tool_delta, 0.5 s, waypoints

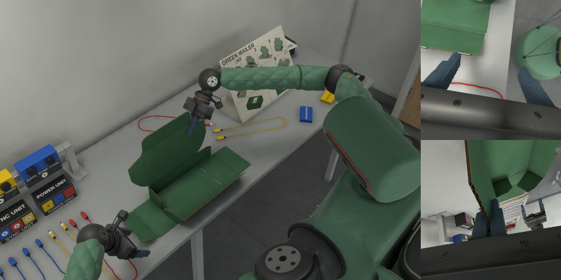R -84 1103 1143, -38 75 -53, 69 -15 -71, 2. L -240 1198 727, 44 79 43, 67 3 -75, 90. Base. Camera 1296, 0 71 71, 100 0 0

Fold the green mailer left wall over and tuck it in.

R504500508499500501498 L475504578501515494500 B500500500
